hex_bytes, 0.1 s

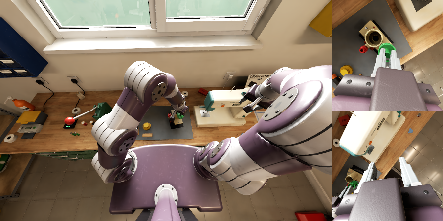R 401 443 305, 23 93 28, 75 1 -66, 56. L 101 644 378, 22 94 24, 75 -1 -66, 13. Base. Camera 890, 0 86 52, 100 0 0

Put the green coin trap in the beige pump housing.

8047FC80480080080068885477484D8158067C3FFF800800800
